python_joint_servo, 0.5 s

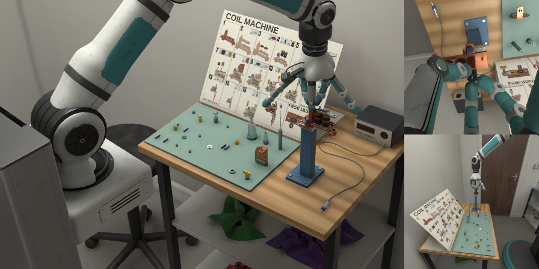R joints 11 42 83 0 56 -44, 670 -121 238, 0 0 -100, 84 54 0, 13, tips 0 -14 144, 111 -36 130, 9 12 144, -9 12 144, -110 -36 132. Torso joints 789. Base. Camera -444 -944 1162, 54 60 -59, 71 -70 -6
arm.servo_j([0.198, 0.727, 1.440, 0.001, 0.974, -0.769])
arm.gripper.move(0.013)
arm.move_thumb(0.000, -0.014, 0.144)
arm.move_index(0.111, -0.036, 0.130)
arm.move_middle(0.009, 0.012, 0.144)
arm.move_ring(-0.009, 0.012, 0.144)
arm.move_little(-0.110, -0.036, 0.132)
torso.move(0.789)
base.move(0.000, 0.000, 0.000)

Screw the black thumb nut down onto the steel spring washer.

arm.servo_j([0.198, 0.727, 1.439, 0.002, 0.975, -1.319])
arm.gripper.move(0.000)
arm.move_thumb(0.000, -0.002, 0.138)
arm.move_index(0.100, -0.032, 0.139)
arm.move_middle(0.002, 0.004, 0.139)
arm.move_ring(-0.002, 0.004, 0.139)
arm.move_little(-0.099, -0.032, 0.140)
